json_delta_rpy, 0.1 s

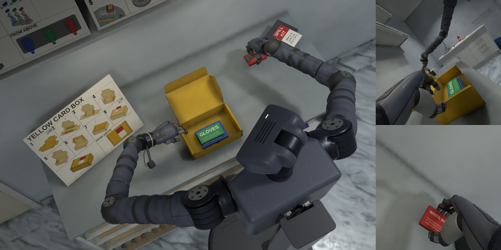R 664 -315 925, 1 0 -100, 100 -1 1, 49, tips 16 14 124, 21 78 125, 4 78 126, -13 78 121, -28 73 109. L 462 149 952, 1 -55 -83, -2 83 -55, 19, tips 15 -23 125, 15 -70 125, 6 -44 75, -10 -40 66, -22 -39 59. Base. Camera -202 301 2530, 40 -11 -91, -45 -89 -9

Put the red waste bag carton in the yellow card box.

{"right": {"position": {"x": -17.7, "y": 10.8, "z": 5.7}, "grip": 0.36}, "left": {"grip": 0.20}}
